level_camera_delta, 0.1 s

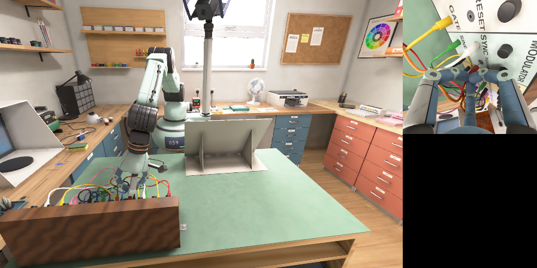R -229 398 477, -25 96 -10, -60 -23 -76, 2, tips 0 -10 133, 6 3 130, -8 6 133. Base. Camera 1339, 0 38 93, 100 -1 0

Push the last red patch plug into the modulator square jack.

R497502499500500500498t500503498i499500500m504496496 B500500500
